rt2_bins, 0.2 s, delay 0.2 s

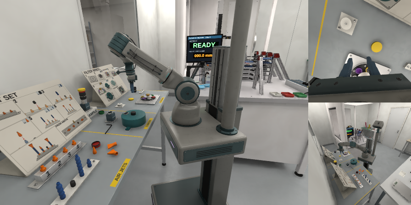R 308 -452 100, -1 0 -100, 7 -100 0, 39. Base. Camera 340 686 420, -16 -92 -35, -98 19 -5

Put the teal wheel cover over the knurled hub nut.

0 128 128 128 128 128 128 166 119 127 154
